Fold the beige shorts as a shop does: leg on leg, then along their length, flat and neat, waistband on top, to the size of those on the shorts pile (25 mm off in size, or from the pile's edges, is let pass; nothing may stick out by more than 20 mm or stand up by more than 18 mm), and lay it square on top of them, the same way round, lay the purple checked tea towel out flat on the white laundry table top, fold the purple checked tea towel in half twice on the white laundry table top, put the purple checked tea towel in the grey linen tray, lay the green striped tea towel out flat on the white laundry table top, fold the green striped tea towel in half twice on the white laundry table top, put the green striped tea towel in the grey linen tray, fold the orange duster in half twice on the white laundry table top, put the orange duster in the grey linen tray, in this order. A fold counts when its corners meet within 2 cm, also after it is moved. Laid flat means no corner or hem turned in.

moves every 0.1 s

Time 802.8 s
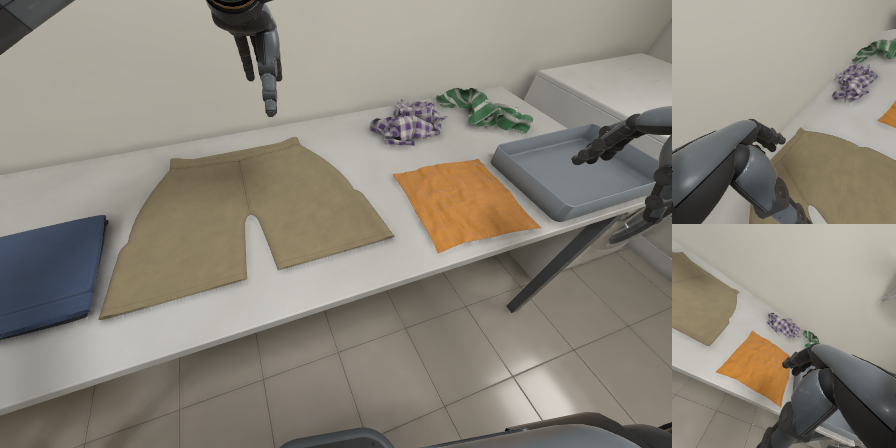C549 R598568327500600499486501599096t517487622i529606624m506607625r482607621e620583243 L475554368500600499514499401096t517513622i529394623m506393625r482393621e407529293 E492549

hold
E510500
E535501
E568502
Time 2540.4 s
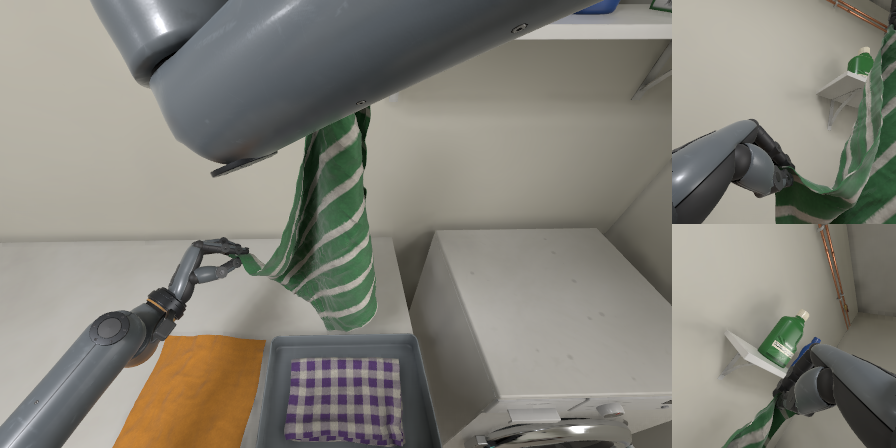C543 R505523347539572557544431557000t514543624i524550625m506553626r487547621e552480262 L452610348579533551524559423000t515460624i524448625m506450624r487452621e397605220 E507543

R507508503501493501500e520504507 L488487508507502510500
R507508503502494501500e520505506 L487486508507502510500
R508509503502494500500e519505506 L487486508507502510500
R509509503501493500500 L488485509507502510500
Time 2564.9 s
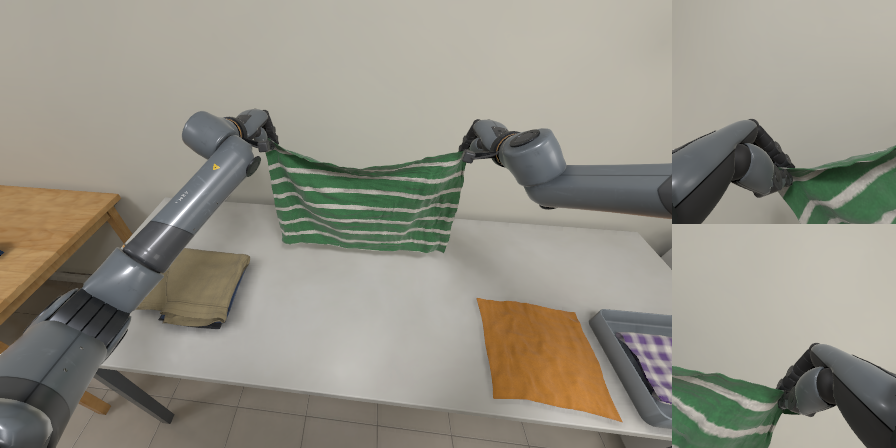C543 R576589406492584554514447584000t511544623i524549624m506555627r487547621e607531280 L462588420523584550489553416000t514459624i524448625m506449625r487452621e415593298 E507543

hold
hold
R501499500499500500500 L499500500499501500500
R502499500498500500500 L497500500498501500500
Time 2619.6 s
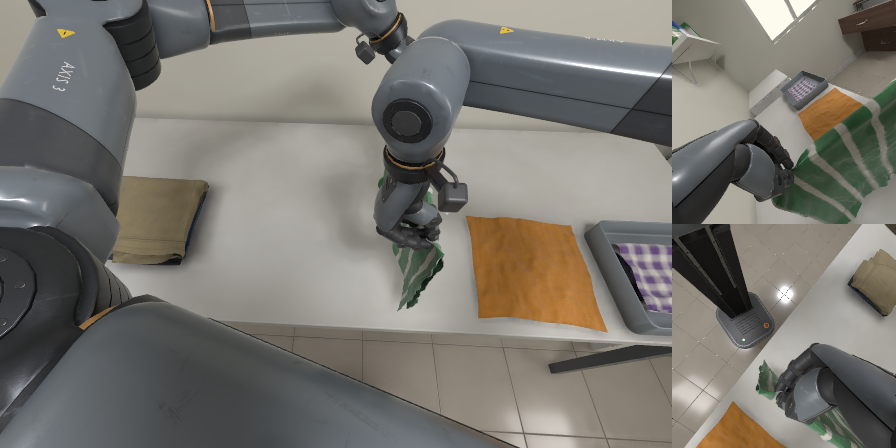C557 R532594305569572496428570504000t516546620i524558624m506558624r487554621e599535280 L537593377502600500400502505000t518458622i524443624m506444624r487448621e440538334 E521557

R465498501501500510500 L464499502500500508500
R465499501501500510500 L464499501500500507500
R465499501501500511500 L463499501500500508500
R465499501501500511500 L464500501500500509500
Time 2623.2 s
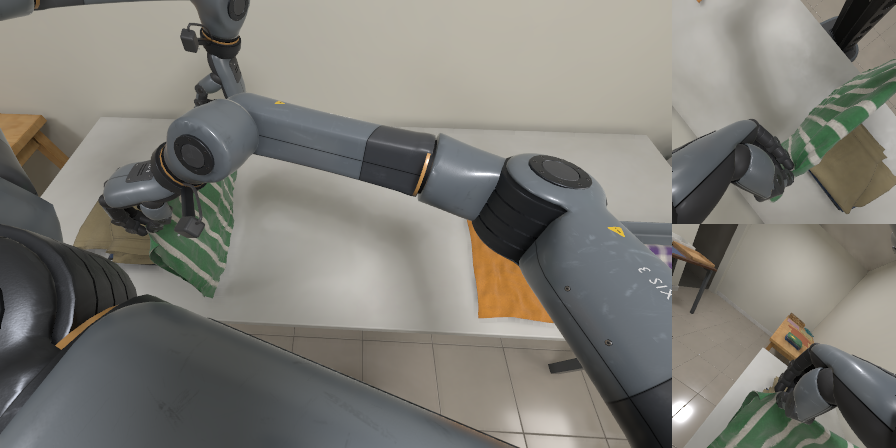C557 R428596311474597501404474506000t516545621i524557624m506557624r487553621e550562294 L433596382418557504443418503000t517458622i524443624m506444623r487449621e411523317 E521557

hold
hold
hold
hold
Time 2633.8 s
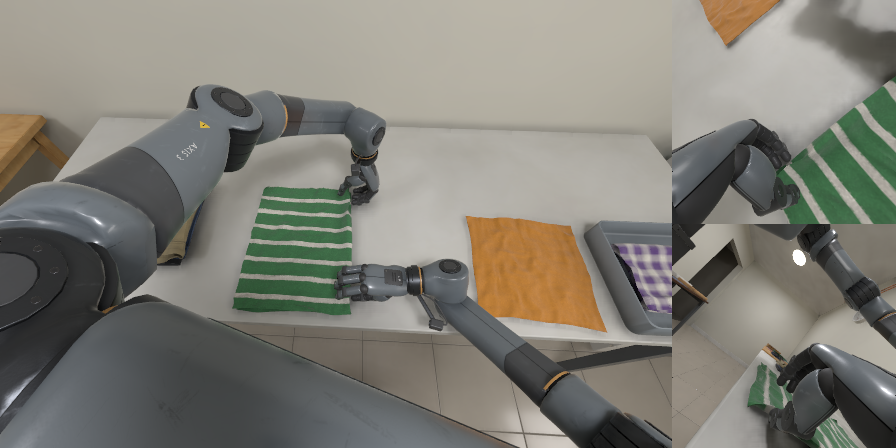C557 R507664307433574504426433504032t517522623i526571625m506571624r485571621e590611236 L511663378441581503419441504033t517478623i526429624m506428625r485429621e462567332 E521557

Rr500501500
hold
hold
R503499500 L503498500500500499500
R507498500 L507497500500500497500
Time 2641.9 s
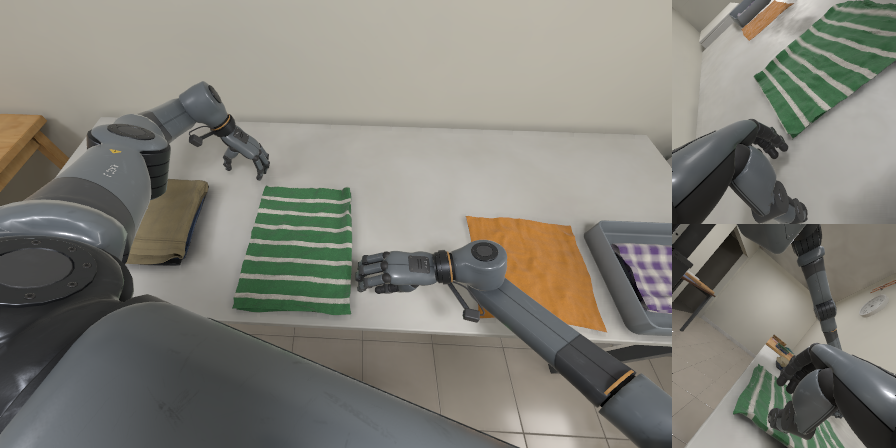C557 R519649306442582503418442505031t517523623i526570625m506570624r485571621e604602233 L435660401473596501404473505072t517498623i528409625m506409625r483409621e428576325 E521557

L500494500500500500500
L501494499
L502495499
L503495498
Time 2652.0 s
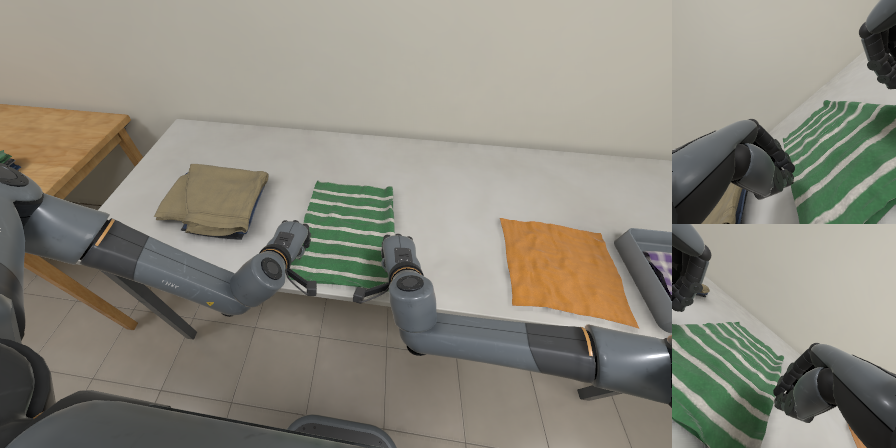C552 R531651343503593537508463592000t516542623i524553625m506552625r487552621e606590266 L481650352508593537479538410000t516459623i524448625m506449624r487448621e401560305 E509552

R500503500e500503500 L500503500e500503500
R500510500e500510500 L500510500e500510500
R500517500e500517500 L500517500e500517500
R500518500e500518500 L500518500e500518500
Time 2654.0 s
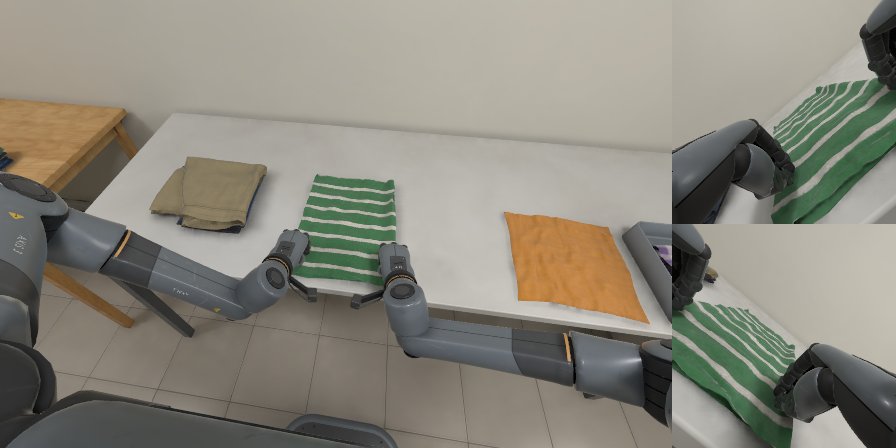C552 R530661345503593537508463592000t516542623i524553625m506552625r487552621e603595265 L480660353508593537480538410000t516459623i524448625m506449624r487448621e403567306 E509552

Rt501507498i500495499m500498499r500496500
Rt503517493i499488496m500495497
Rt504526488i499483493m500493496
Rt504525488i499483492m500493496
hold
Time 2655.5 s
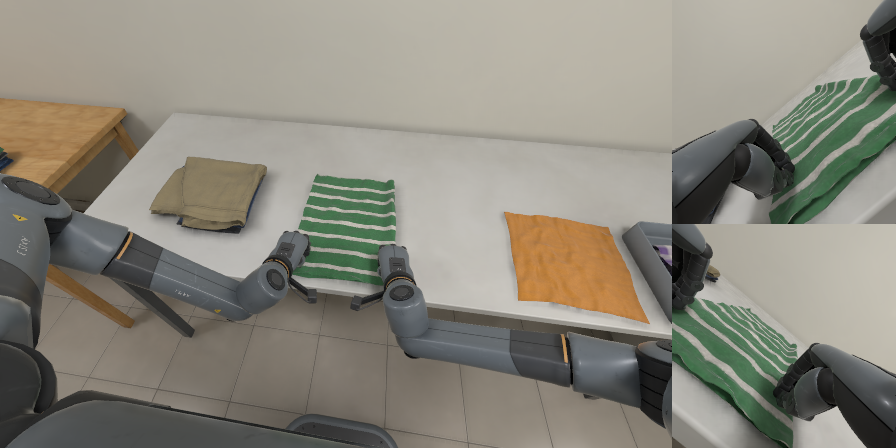C552 R530663345503593537507463593000t515546622i524551625m506552624r487548621e602596265 L480662353508593537480538410000t516459623i524448625m506449624r487448621e404568306 E509552

R500502500 L500502500
hold
R500502500 Lt501496499i500503499r500504500
Lt502486496i499509497m500503498
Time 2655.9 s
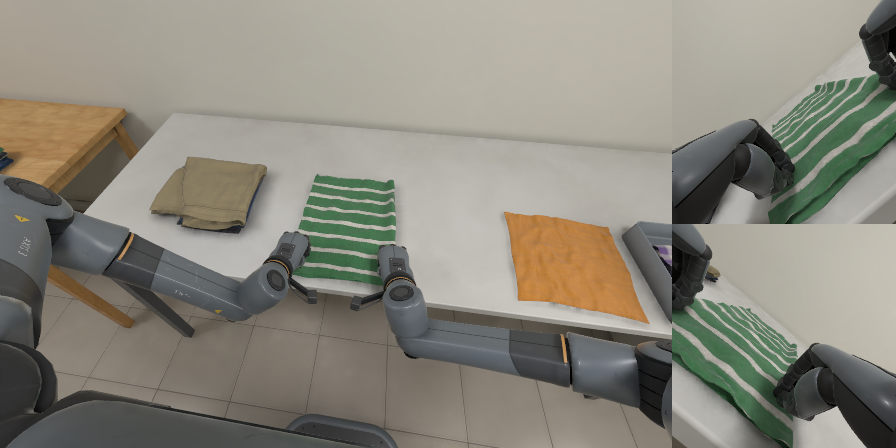C552 R530663345503593537507463592000t515546622i524552625m506552624r487548621e602596265 L480662353508593537480538410000t516459623i524448625m506449624r487449621e404568306 E509552

Lt504476490i499515494m500506496
Lt504472487i499518492m500507496
R500502499 L500500499r500501500
R500502498 L500501498
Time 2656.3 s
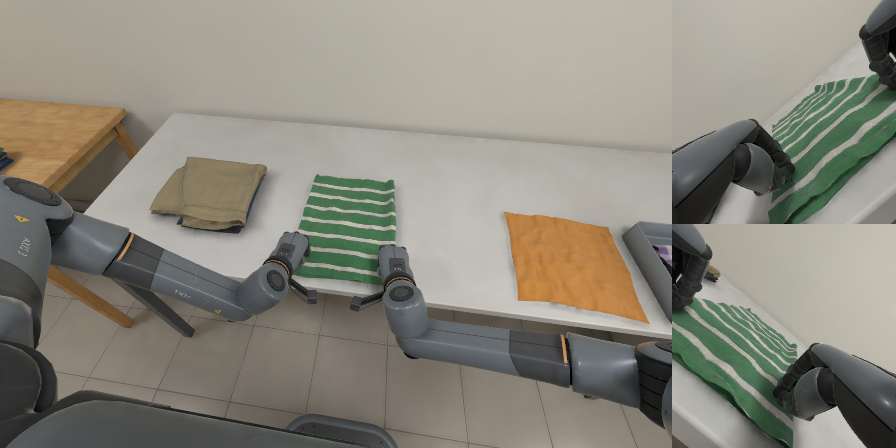C552 R530663345503593537507463592000t515546622i524552625m506552624r487548621e602596265 L480662353508593537480538410000t515455622i524448625m506449624r487452621e404568306 E509552

R500502496 L499502497t505476488
R500502494 L499501495t503485494i499510496m500505498r500496500
R499502493 L499501494t504479490i499515493m500507497r500500499
R499502492 L499501493t505475488i499518492m500508496r500501500
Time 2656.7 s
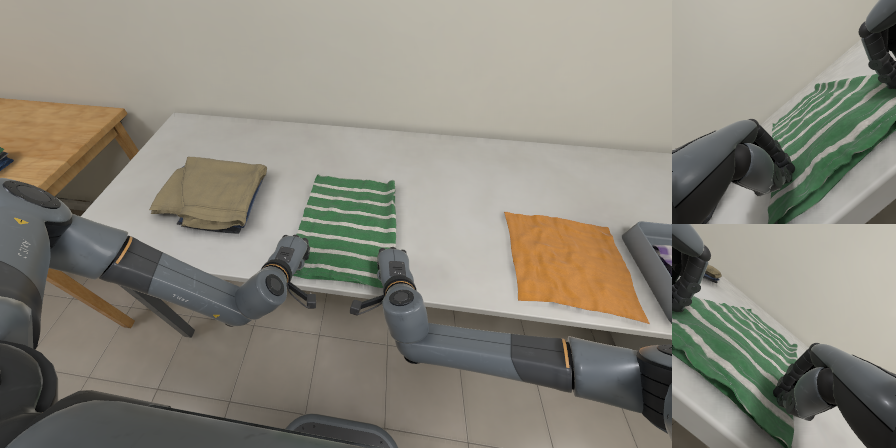C552 R530663343503593537507463592000t515547622i524552625m506552624r487548621e603596264 L479663351508593537480538410000t515455623i524448625m506449625r487451621e403569305 E509552

R499502492 L499501492r500502500
R499502492 L499502492
R499502491 L499502492
R499503491 L499502492
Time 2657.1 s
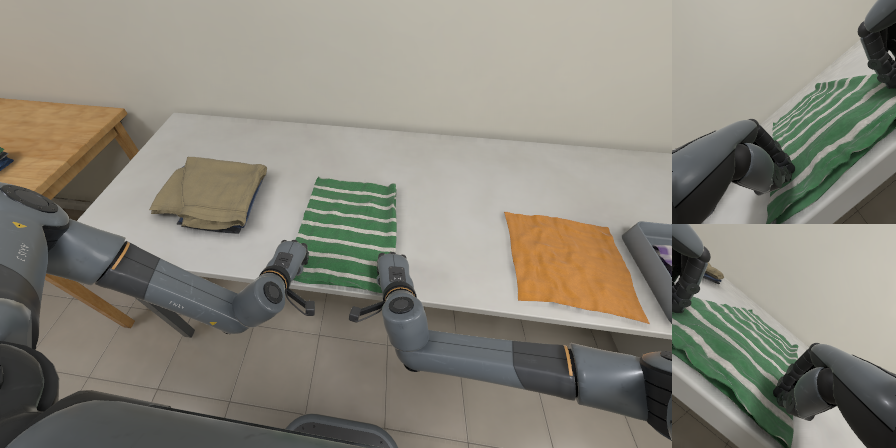C552 R529663339503593537507463592000t515547622i524552625m506552624r487548621e603597263 L479663347508593537480538410000t515454622i524448625m506449625r487453621e402569304 E509552

R499502492 L499501492
R499502492 L499501492
R499503492 L499501493
R499502492 L499501493
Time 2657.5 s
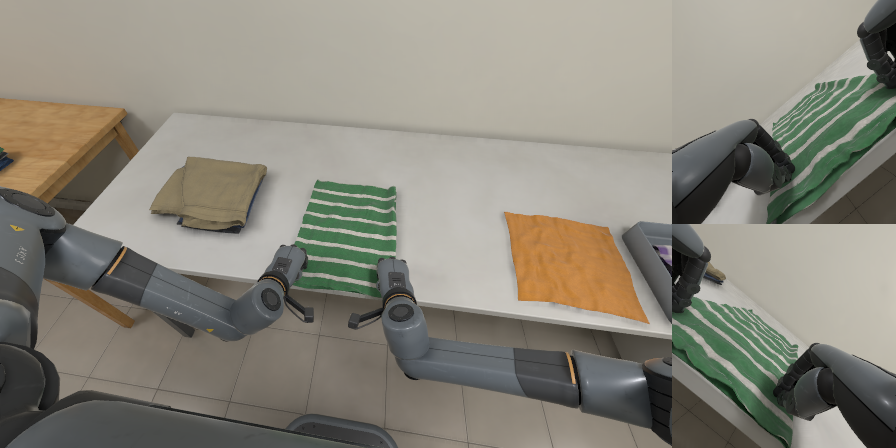C552 R529663336503593537507462592000t515547621i524552625m506553624r487548621e603597261 L479663344508593537480538410000t515454622i524448625m506449625r487453621e402570303 E509552

R499502491 L499502492
R499502491 L498501492
R499502492 L498501493
R499502494 L499501494
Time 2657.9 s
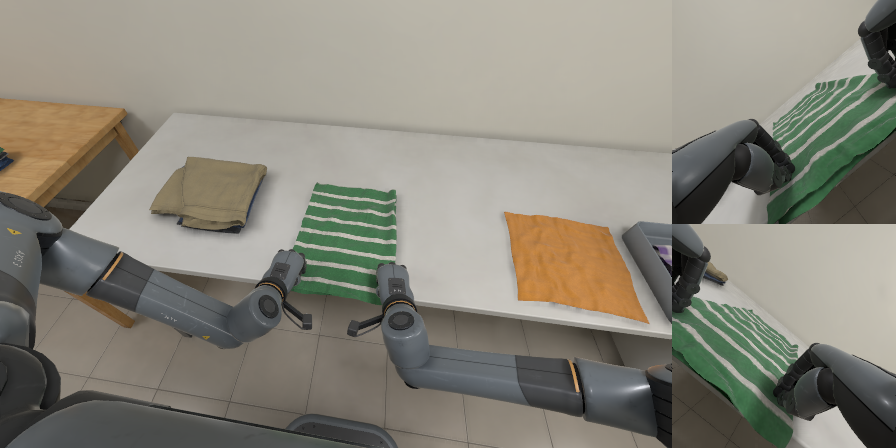C552 R528663333503593537507463592000t515547621i524552625m506553624r487548621e604598259 L478663341508593537480538410000t515454622i524448625m506449625r487453621e401570302 E509552

R499502495 L500501495
R500502496 L500501497
R500502497 L500501498
hold
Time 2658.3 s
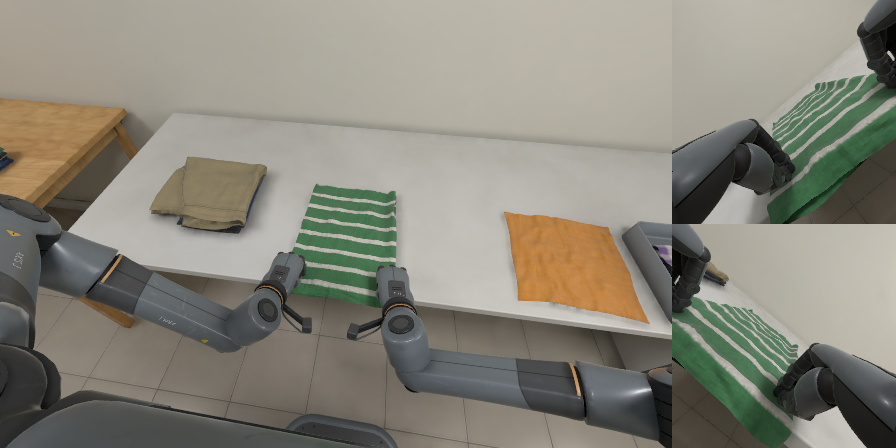C552 R528663331503593537507463592000t515547621i524552625m506553624r487548621e604598259 L478663339508593537480538410000t515454622i524448625m506449625r487453621e400571302 E509552

hold
hold
R500497497501500500500 L499496499501500500500
R500492495503500500500 L499489497502500499500
R500487493505500500500 L499484494504500499500t505476488
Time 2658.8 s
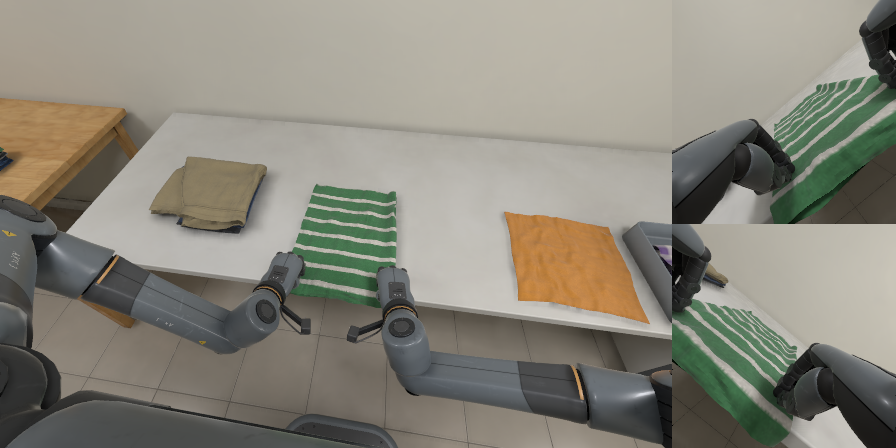C552 R528662330503592539507461592000t515547622i524552625m506553624r487548621e605598257 L478661338509592538480539410000t515454622i524448625m506449625r487453621e399570301 E509552

R499485491506500499500 L498483492506500499500
R499488489508499499500t504514493i499489494m500495497r500503500 L498488490509500498500t504484493i499512495m500505497r500497500
R499493489511499499500t503502499i500497498m500499499r500505500 L498493489511500497500t502496498i500505498m500501499r500495500e500508497
R498496488513498500500t502488502i501510501m500507500r499511500 L498496489512500497500t501510501i501493500m500494500r499489500e502511498
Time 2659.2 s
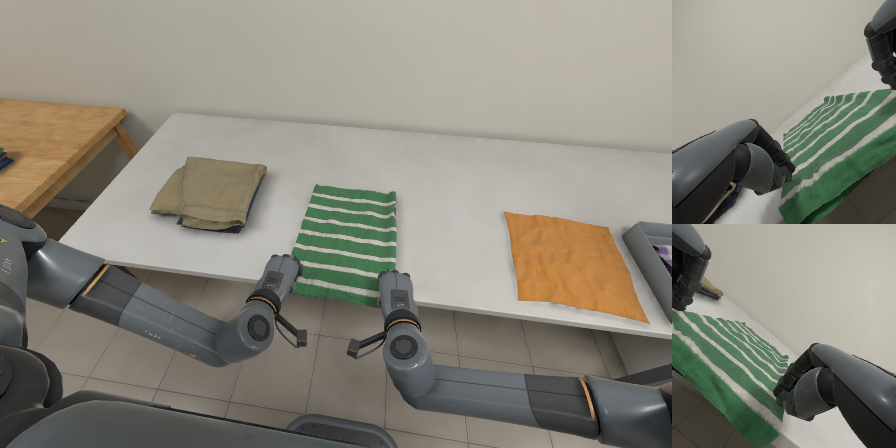C552 R528656326504586550506449586000t516545622i524553624m506553624r487550621e606599255 L477655335511586549481551416000t516455623i524448625m506448625r487450621e397571299 E509552

R498497488513498500500t501492502i500503500m500503501r499507500 L498497488512500498500t501505501i500498499m500498500r500495500e503514497
R499498488512498499500t500488502i501507500m500508501r499508500e499503497 L499497488513500498500t501509501i501493500m500493500r499493500e503515496
R498498488512498499500t500495501i500501500m500502501r500503500e498503498 L498498487513500497500t501504501i500498500m500497500r500498500e504516496
R498499488513498500500t500492500i501507500m500507500r499507500e496504497 L498499487512500497500t500508500i501493500m500492500r499493500
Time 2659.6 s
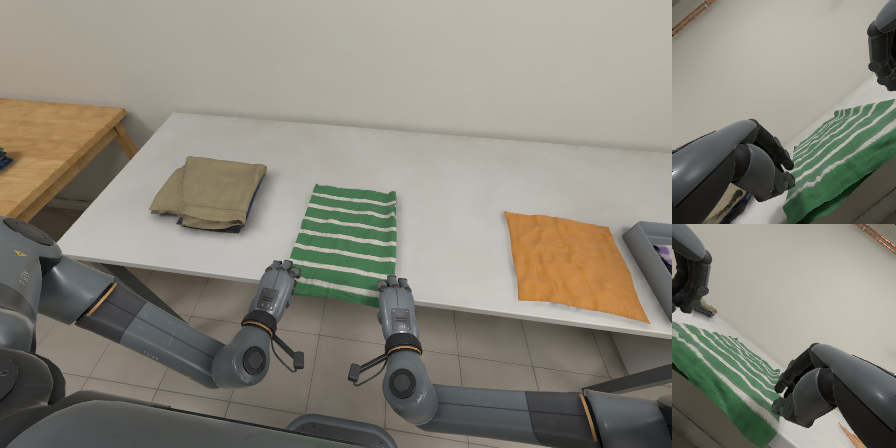C552 R527654321503575566503434575008t517534624i525559625m506559625r486559621e606600253 L476653330514575565484567427004t517463624i524442625m506443624r486442621e399577297 E509552

R498500488513498500500t500498500i500501500m500501500r500502500e496506497 L498500489512500497500t500502500i500499500m500498500r500498500
R499501489512498500500t500494500i501506500m500506500r499506500e495506497 L499501489512501497500t500507500i501494500m500494500r499493500e503519491
R499502490512499500500t500499500i500501500m500501500r500501500e494507498 L499502490512500498500t500502500i500498500m500499500r500498500e500521485
R499503491512500500500t500493500i501507500m500507500r499507500 L498502491512500498500t500508500i501493500m500493500r499493500e500521483
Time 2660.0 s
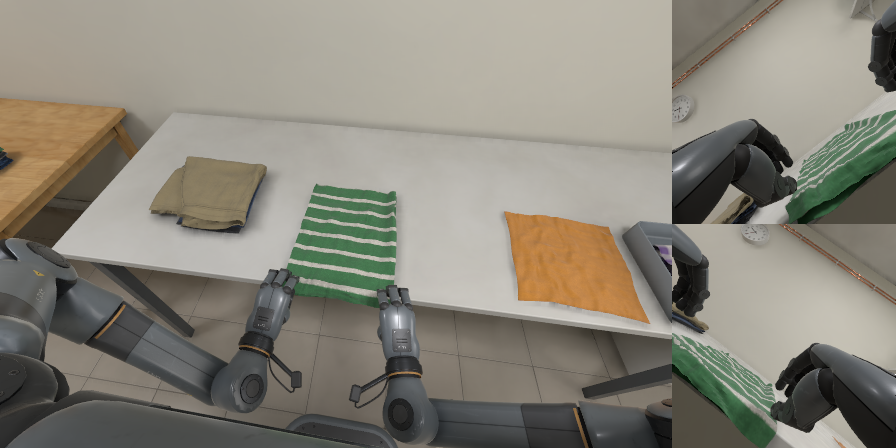C552 R526654317501561580501420561018t517530624i525564625m506564625r486564621e603603251 L475653326517561577487579441015t517469624i525438625m506437624r486437621e400585293 E509552

R499504491512500499500t500499500i500501500m500501500r500501500 L498504491511500497500t500502500i500498500m500498500r500499500e501520484
R499506491511500499500t500494500i501506500m500506500r499506500 L498506491511500497500t500507500i501494500m500493500r499494500e503521483
R499507492511500500500t500499500i500501500m500501500r500501500 L499507491512500498500t500502500i500498500m500498500r500499500e504521482
R499508493511500500500t500493500i501507500m500507500r499507500 L499508492511500498500t500507500i501493500m500493500r499493500e505520482
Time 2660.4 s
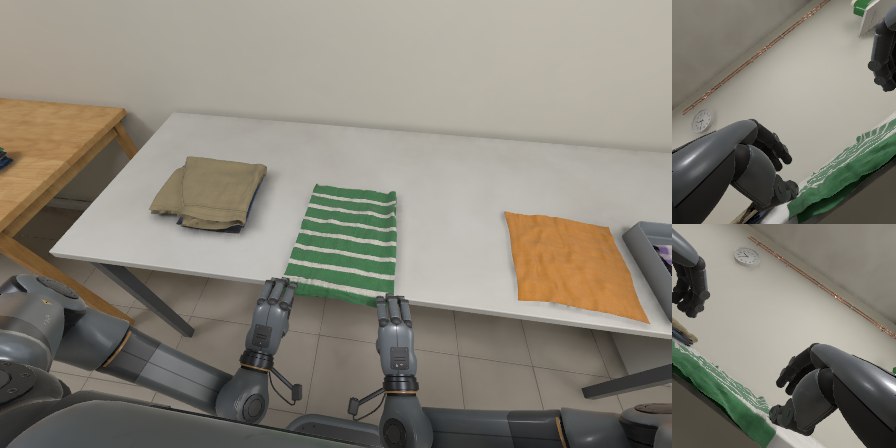C552 R525656313501545589501411545026t517525624i525569625m506568625r485569621e598607250 L475655322519545587490589456025t517474624i525432625m506432624r486432621e401595285 E509552

R500510493511500500500t500499500i500501500m500501500r500501500 L499510493511500497500t500502500i500498500m500499500r500498500e507520483
R500511495511500500500t500494500i501506500m500506500r499506500 L499511494511500497500t500507500i501494500m500494500r499493500e509520483
R500512497512500500500t500499500i500501500m500501500r500501500 L499512496511501498500t500502500i500499500m500499500r500499500e510520483
R501515500512500500500t500493500i501506500m500506500r499506500 L499515500512500498500t500507500i501494500m500493500r499494500e514521483
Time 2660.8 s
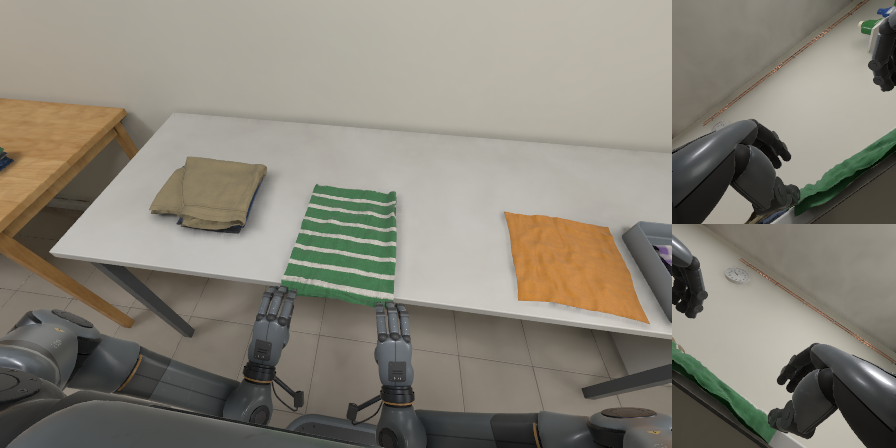C552 R525660311501528596500404528035t516521624i526573625m506573625r485573621e591612250 L474659320521529593494596472035t517479624i526427625m506427624r485427621e405604278 E509552

R501518504512500500500t500499500i500501500m500501500r500501500e474515496 L500518504512500498500t500501500i500499500m500498500r500499500e520523484
R502517509510500500500t500494500i501506500m500506500r499506500 L502517508510500498500t500506500i501493500m500493500r499494500e521520486
R503514513507500500500t500499500i500501500m500501500r500501500 L502514513507500498500t500501500i500498500m500499500r500499500e520516489
R503509516504501500500t500493500i501506500m500506500r499506500 L502510516504500499500t500507500i501493500m500494500r499493500e514510493
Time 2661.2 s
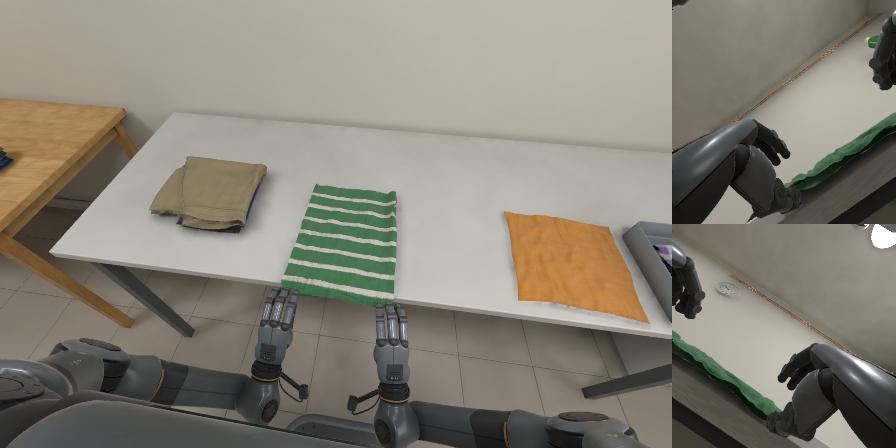C552 R526666314501514599500401514042t516518624i526577625m506577625r485577621e580617250 L475664323522514597497599486043t517483624i526423625m506423625r485423621e414612272 E509552

R502506517502501500500t500499500i500501500m500501500r500501500 L502506516t500502500i500499500m500499500r500498500e509506496
R502503514t500493500i501506500m500506500r499506500 L502503514500500500500t500507500i501494500m500494500r499493500e505503499
R502501510t500490500i501510500m500510500r499510500 L501501510t500510500i501490500m500490500r499490500
R501500505t500488500i501511500m500512500r499511500 L501500505500500500500t500511500i501489500m500489500r499489500
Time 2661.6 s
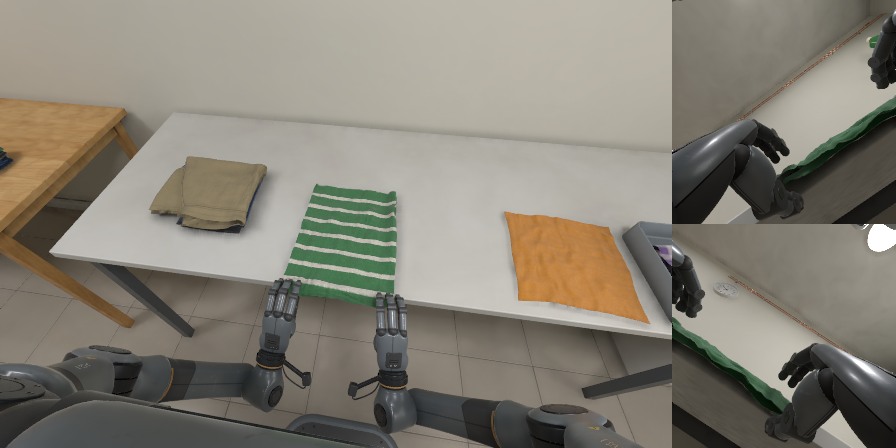C552 R527668321501511599500401511056t516511624i527583625m506583625r484583621e576618252 L476667329522511597498599489057t516490624i527416625m506417625r484416621e417614271 E509552

Ri501508500r499508500
hold
hold
R501499502 L500499502
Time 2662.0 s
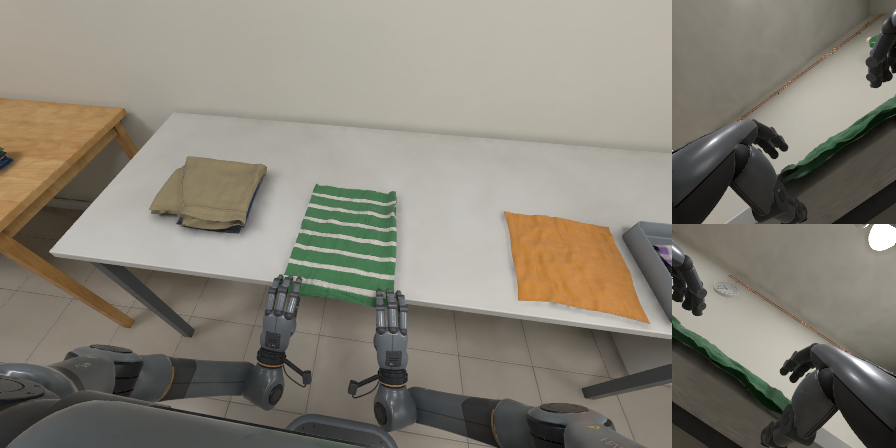C552 R527668321501511599500401511072t516502624i528591625m506591625r483591621e576618252 L476667330522511597498599489072t516497624i528409625m506409625r483409621e417614271 E509552

R501498504t501500500i500499500m500499500r500499500 L500498504r500501500
R501497505t501503500 L501497505
R501496506501500499500t500501500 L501496506
R501495505t500502500i500499500 L501495505501500500500t501496500i500502500m500501500
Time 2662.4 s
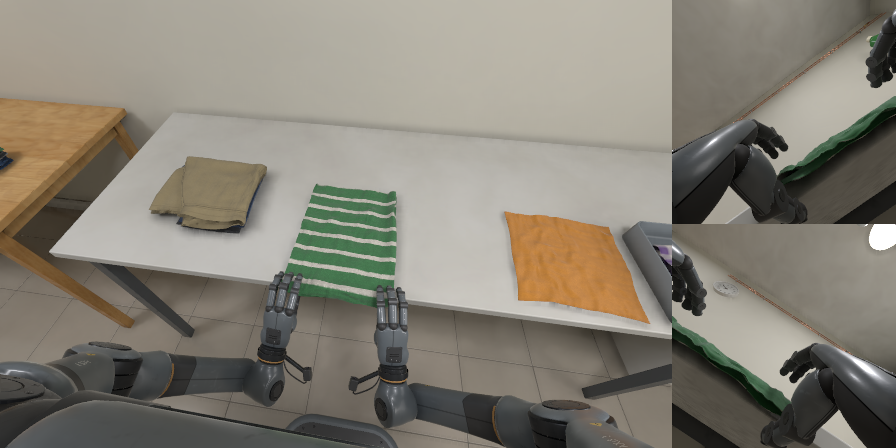C552 R527667323501510599500401510070t517504624i528590625m506591625r484590621e577617253 L476666332522511597498599489072t516498624i528409625m506409625r483409621e416614272 E509552

R500494503t500506500i500496500m500498499r500498500 L500494503t500498500m500502500r500502500
R500493501t500499500i500501500m500500499 L500494501t500497500i500501500m500501500
R500493500499499500500t500506500i500497500m500498500r500496500 L500493500499500500500t500494500i500503500m500503500r501506500
R500493499t500508500i500496500m500497500r501494500 L500492499
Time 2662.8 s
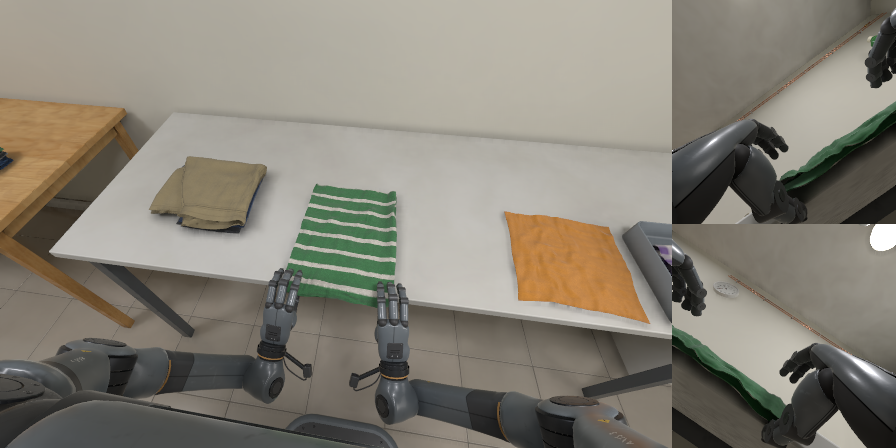C552 R527664324501511599500401511068t517505624i527589625m506590624r484588621e580616254 L476663332522511597498599489070t517497624i527411625m506411625r484412621e414612273 E509552

R500492498499500500500t500507500i500496500 L499492499t500492500i500503500
R500493499t500506500i500497500m500497500r500496500 L500493499499500501500t500491500i500504500m500503500r500504500
R500494500500500500500t500508500i500497500m500497500r500497500 L500493499t500489500i500504500m500503500
R500495500499500500500t500509500i500496500m500496500r500497500 L500494498500500500500t500486500i500504500r500502500
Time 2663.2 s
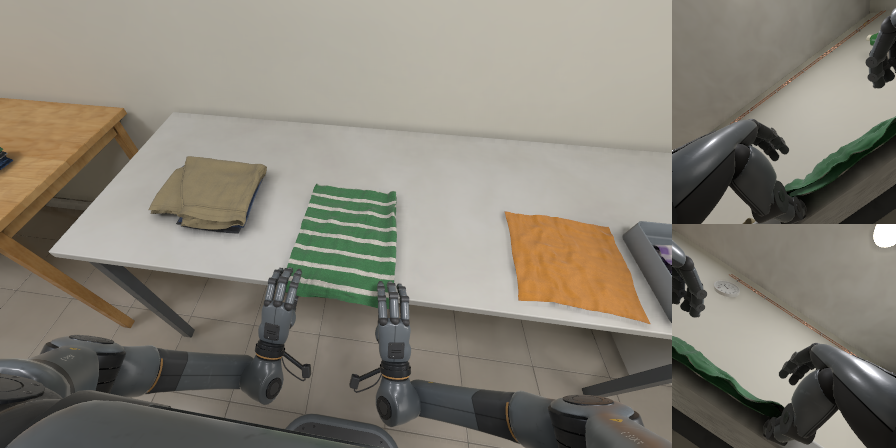C552 R527661323501512599500401512058t517511624i527584625m506586624r484583621e583615254 L476660332522513597497599488060t516492624i527416625m506414625r484417621e411610273 E509552

R500497500t501510499i500494500m500496500r500496500 L500497500499500500500t501488500i500506500m500505500r500503500
R500499501t501510499i499493500m500494500r500495500 Lt501489499i499507499m500506499r500505500
Rt501510498i499492499m500493499r501494500 L500500501t501489499i499508499m500507499r501506500
R500499501500500500500t499495500i500501500m500498500r500501500 Lt500503500i500499500m500502500r500501500
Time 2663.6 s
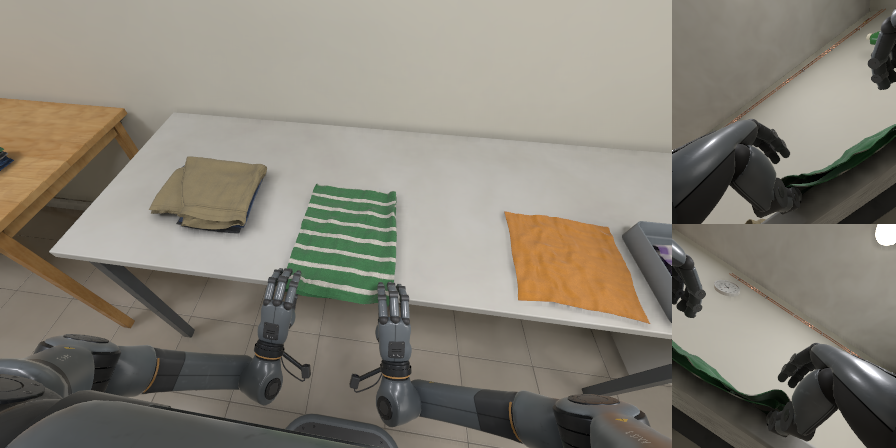C552 R527660323501513599500401513041t518521623i526576625m506579624r485577621e584614254 L476659332522514597497599486042t517480623i526423624m506420624r485422621e410610273 E509552

Rt499491500 Lt499508501r500498500
Rt499488501 Lt499510501
Lt499508500i500499500
Rt500498500
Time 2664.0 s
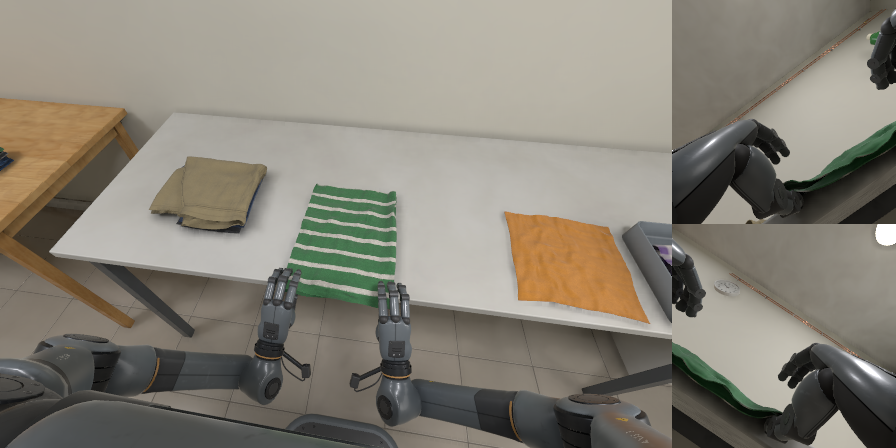C552 R527660324501514599500401514052t517511624i527580625m506580624r484580621e584614254 L476659332522514597497599487051t516488624i527420625m506420624r484420621e410610273 E509552

hold
Rt500502500
Rt500502500i500498500m500498500r500498500 Lt501499500i500502500m500501500r500502500
Rt500503500i500499500m500499500r500495500 Lt501497500i500501500r500505500
R500501499t500507500i500496500m500498500r501494500 L500501499t501491500i500504500m500502500r501506500
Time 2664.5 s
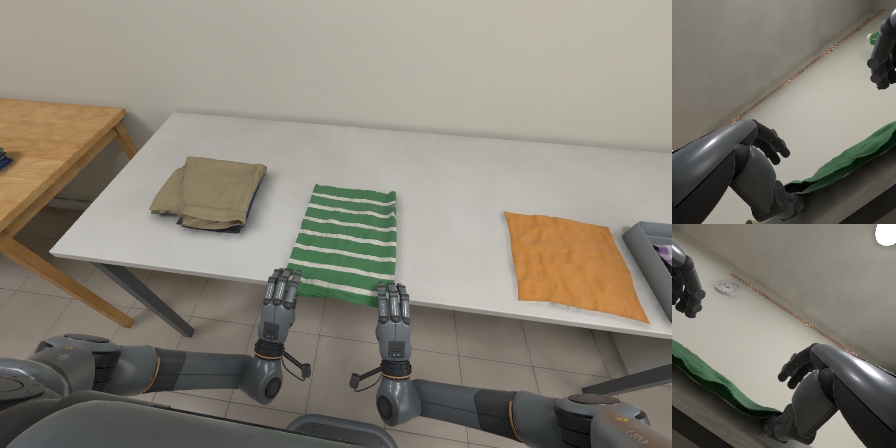C552 R527660323501513599500401513049t517513623i526579625m506578624r485577621e584614254 L476659332522514597497599487051t517489623i526421625m506421624r485423621e410610273 E509552

R500502499t501513499i500493499m500497499r500495500 Lt501486499i500506500m500503500
Rt501516498i499491499m500495499r500496500 L500502499t501483498i499508499m500504499r500503500
R500501500t501515497i499491498m500494499r500496500 L500502499t501484498i499509499m500506499r500503500
R500502500t501511498i499493499m500494500r500495500 Lt501488498i499508499m500507499r500505500
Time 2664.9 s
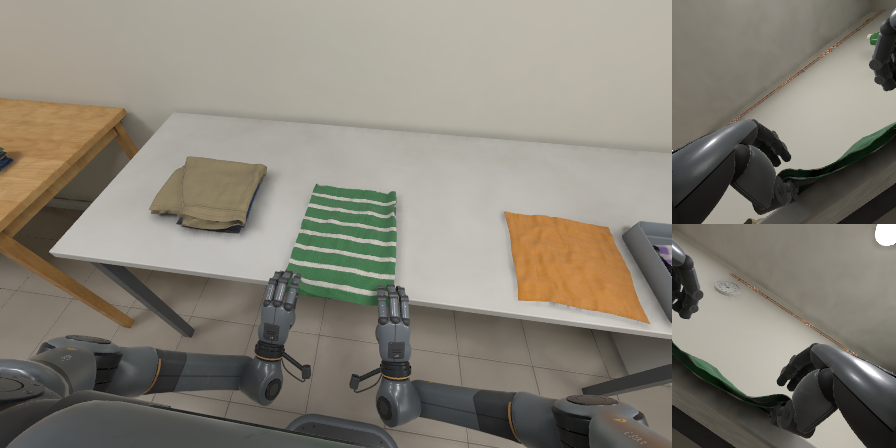C552 R527661323501513599500401513025t518529621i526569623m506573624r485572621e584615254 L476660332522514597497599487026t518471622i526431624m506426624r485428621e411610273 E509552

Rt500508499i500494499m500494500r500495500 L500501499t500491499i499507499m500507500r501506500
R500501500t500504500r500495500 L500502499t499507502i500498501m500499501r500501500
R500501500t499492503i500502502m500499501r500499500 Lt499508502i500497501m500502501r500501500
R500502500499500501500t499494502i500503501r500497500 L500502500t499504502i500499501m500499501r500504500
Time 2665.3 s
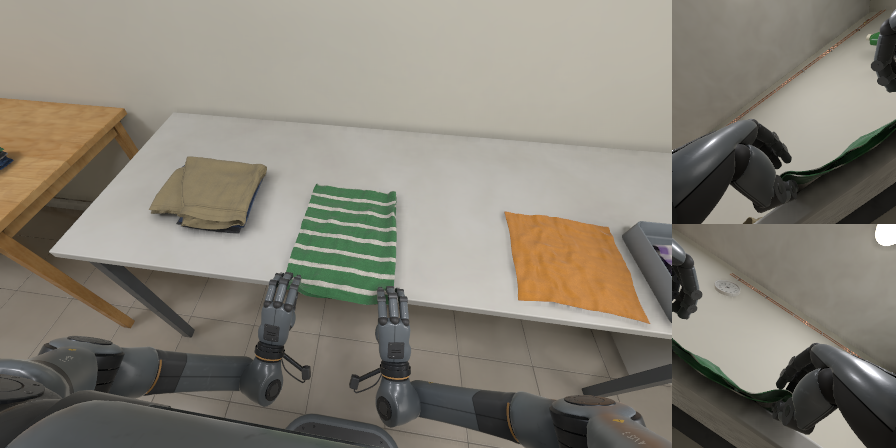C552 R527662323501514599500401514020t517531622i525566624m506569624r486567621e583615254 L476661331522514597497599487027t517474623i525431624m506429624r485431621e411610273 E509552

R500502500t499494502i500503501r500499500 L500502500499499500500t500502500i500500501r500501500
R500502500t500498501i500499500r500497500 Lt500497500i500504500m500505500r500503500
Rt500504499i500496499m500498499r500497500 L501501500r500502500
R500502501t501510498i499494499m500497499 L501502500t500497501i500505500m500505500r500504500
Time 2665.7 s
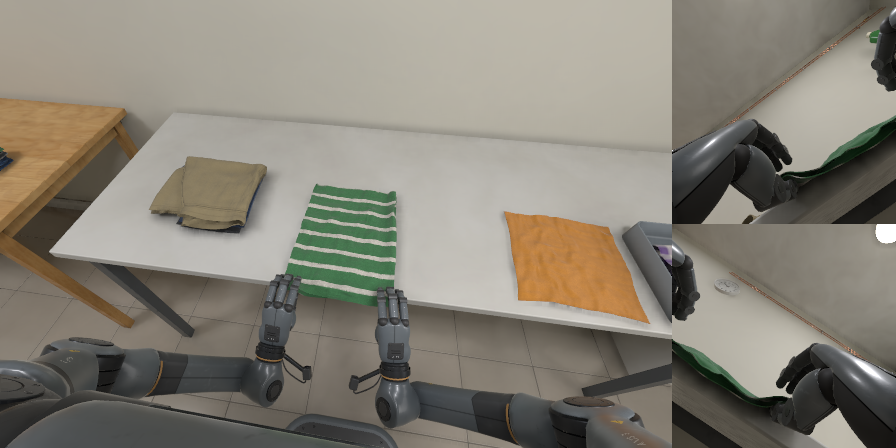C552 R527662323501514599501401514020t517530623i525565624m506569624r486564621e583615254 L476661331521514597497599486021t517472623i525435625m506434625r486435621e411611272 E509552

Rt501514496i499492498m500495499r500498500 L500502500t500497500i500504500m500505500r500504500
R500501500t501512496 Lt500499500i500501500m500501500r500505500
R500502500499500500500t501508497i500495499m500497499r500498500 L500502500t500493498i500504499m500503499r501506500
R500502500t500504499m500497500r500498500 Lt500497500i500504500m500504500r500503500
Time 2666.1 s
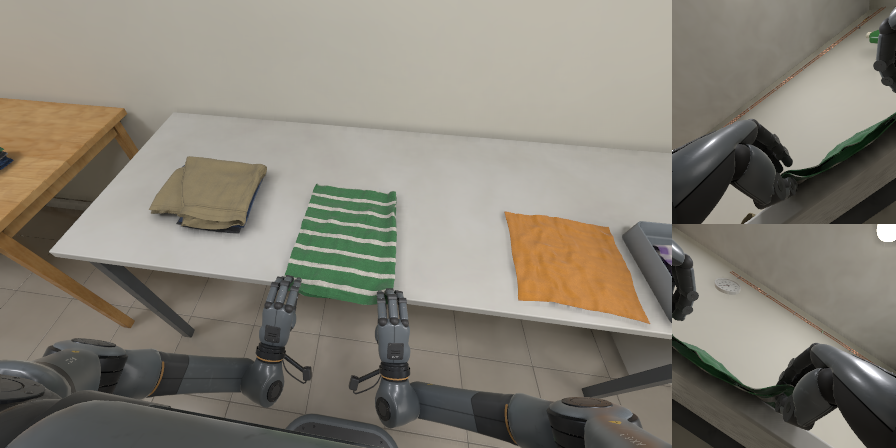C552 R527663323501515599501401515002t518542619i525559623m506564623r486562621e582615253 L476662331521514597497599486013t517467623i525439624m506437624r486441621e412611272 E509552

R500502500t499491504i500503502m500499501r500496500 L500502500499500500500t500497500i500505500m500505500r500503500
R500502500t499492504i500501502m500498501r500495500 Lt500499501i500504500r500503500
R500502500t499494504m500497501r500495500 L500502501t500497501i500505500m500505500r500505500
Rt499498502i500497500m500496500r500495500 L500502501i500505500m500505500r500505500
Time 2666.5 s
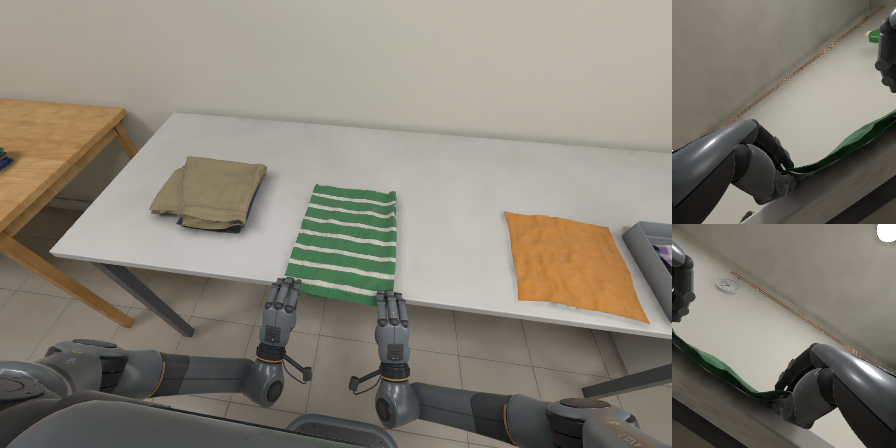C552 R527664323501515599501401515007t517537623i525560625m506561624r487557621e582616254 L476663331521515597497599485005t517464624i524444625m506443625r487445621e413612272 E509552

R501501501t499501501i500495500m500496500r500495500 Lt500496500i500505500m500505500r500506500
Rt500503500m500495500r500495500 Lt500494500i499505500m500505500r500506500
R501501502t500504500i500496500m500496500r501494500 Li499506500m500505500r501506500
Ri500495500m500495500r501494500 Li499507499m500506500
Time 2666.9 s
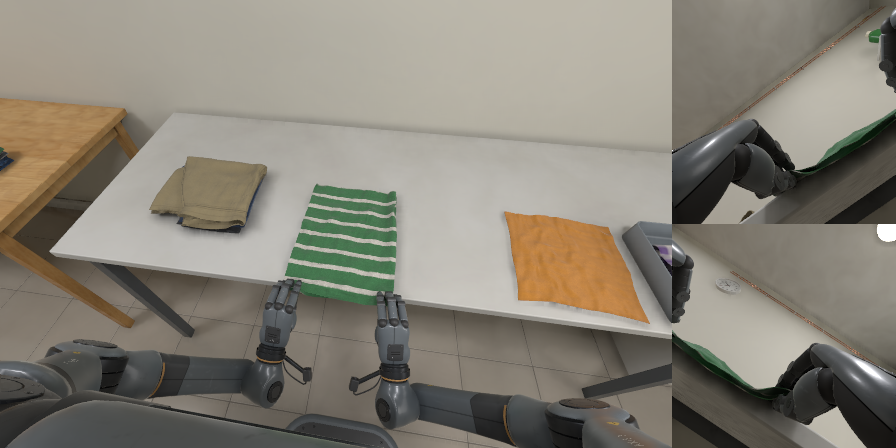C552 R527664323501515599501401515001t517539624i524556625m506556625r487551621e582616253 L476663331521515597497599485000t517464625i524447626m506447626r487451621e413612272 E509552

Rt499504500i500495500m500495500 Lt500494498i500505498m500502499
Rt499505500i499494500m500495500 Lt501486496i499508497m500504498
Rt500501499i499492498m500494499 Lt502478492i499512495m500506496
Rt500501499i500496499m500493499 Lt502475491i499515495m500508496
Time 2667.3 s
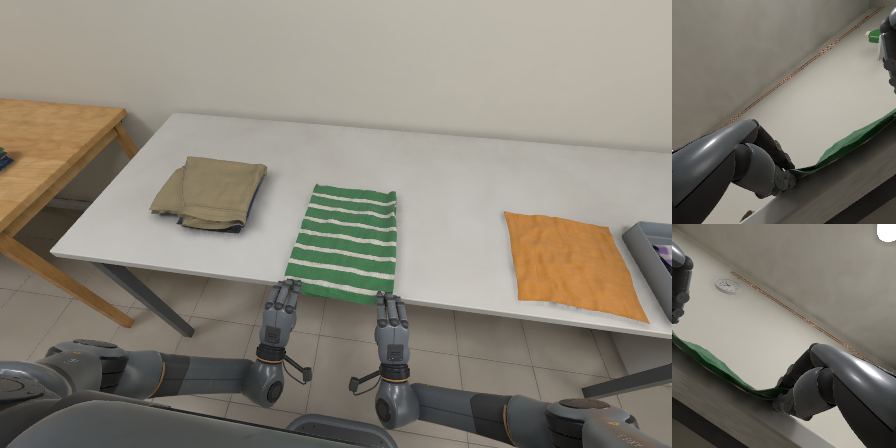C552 R527664323501515599501401515000t517538625i524554626m506553626r487547621e582616253 L476663331521515596497599485000t517463625i524447626m506447626r487453621e413612272 E509552

Rt500509498i499493498m500497498
Rt501517495i499491496m500496497
Rt502524492i499487495m500495497
Rt502524491i499486494m500493496
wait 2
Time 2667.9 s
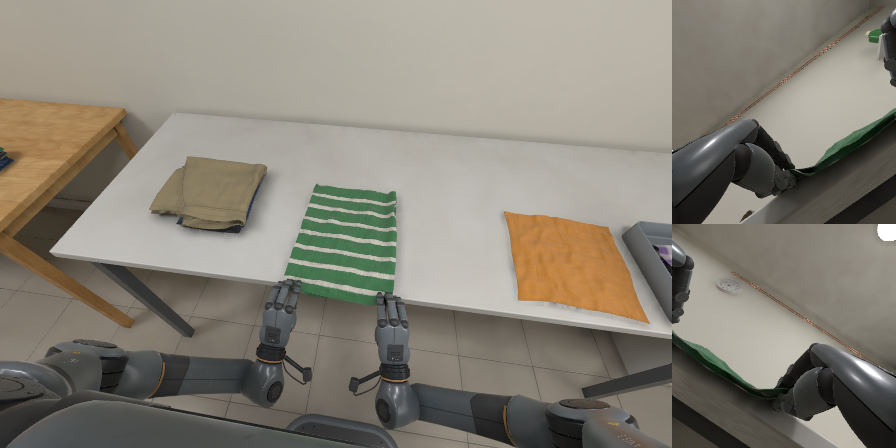C552 R527664323501516599501401516000t517539625i524553626m506554626r487547621e582616253 L476663331521515596497599485000t517463625i524447626m506448625r487453621e413612272 E509552

R501495502498501499500 L500496501498500501500
R501491502496501499500 L500491501496500501500
R500486502494501500500 L499486501494500502500
R500482501491501500500 L499483500492501502500
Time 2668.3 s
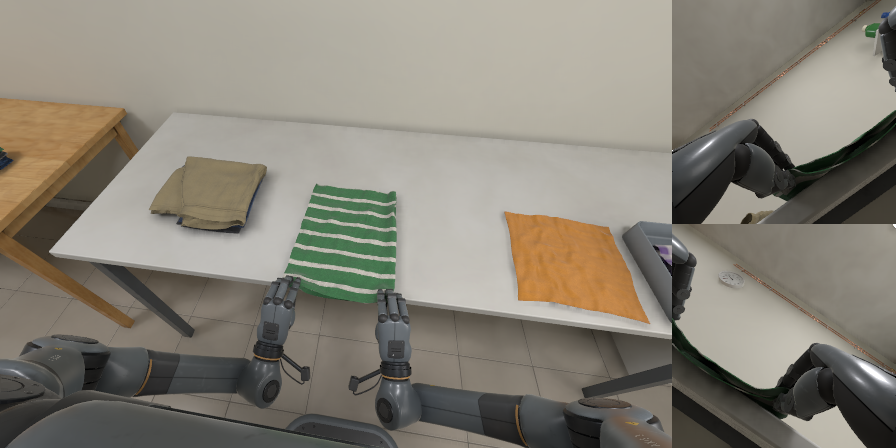C552 R527660323502523597500403523000t516539625i524554626m506554626r487547621e587614253 L476659331521523595495597477000t517463625i524447626m506448625r487453621e407608272 E509552

R500481500490501500500t502520493i499487496m500493497 L500482499490501502500
R500481500490500500500t502515496i499490497m500495498 L500483500490500502500
R500482501490500500500t501513496i499491497 L500482502490500502500
R501483502489500500500 L500482503490500502500
